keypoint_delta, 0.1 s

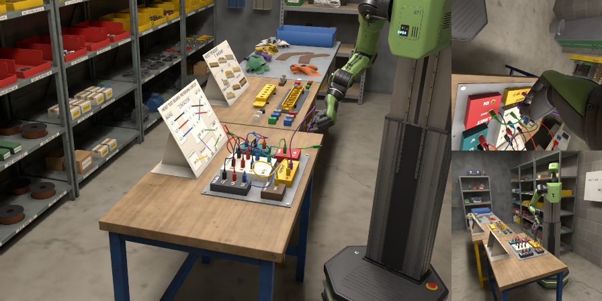R 342 713 1891, -80 59 5, 28 45 -85, 1, tips 16 35 125, 16 58 126, 6 45 63, -10 43 55. Base. Camera 1676, 0 40 92, 100 -1 0

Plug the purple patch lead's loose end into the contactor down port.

R471507476504507498499499503t500511496i502488496m500500500r500500500
